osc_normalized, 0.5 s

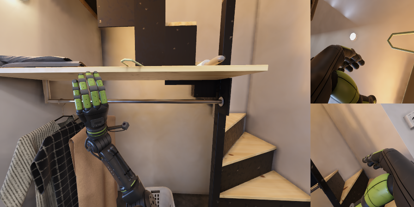R 416 -214 1394, 50 86 -8, 80 -43 42, 96, tips 15 -12 123, 21 106 124, 4 106 125, -13 107 122, -28 104 102. L 166 431 1493, -11 24 96, 13 97 -22, 66, tips 15 -7 124, 21 -87 125, 4 -88 125, -12 -88 122, -28 -90 109. Camera 84 68 1467, 67 73 -12, 74 -67 0

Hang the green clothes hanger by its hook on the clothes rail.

[0.000, 0.000, 0.000, 0.000, 0.000, 0.000, -1.00, 0.000, 0.000, 0.000, 0.000, 0.000, 0.000, 0.000, 0.000, 0.000, 0.000, 0.000, 0.000, 0.000, 0.000, 0.000, 0.274, -0.157, 0.049, 0.113, 0.241, 0.482, -0.36, 0.000, 0.000, 0.000, 0.000, 0.000, 0.000, 0.000, 0.000, 0.000, 0.000, 0.000, 0.000, 0.000, 0.000, 0.000]
